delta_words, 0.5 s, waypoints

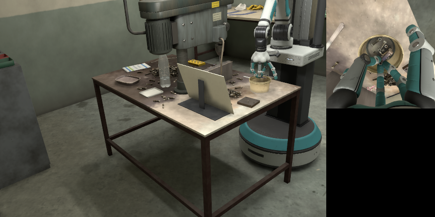R 515 631 1698, 0 100 0, -83 0 -56, 6, tips 0 -11 146, 89 -29 145, 6 9 146, -7 9 146, -89 -29 145. Base. Camera 728, -4 42 91, 100 9 0

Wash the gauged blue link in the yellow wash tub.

R close 6t499513492i500500500m493491494r507490493l500500500 B501501500
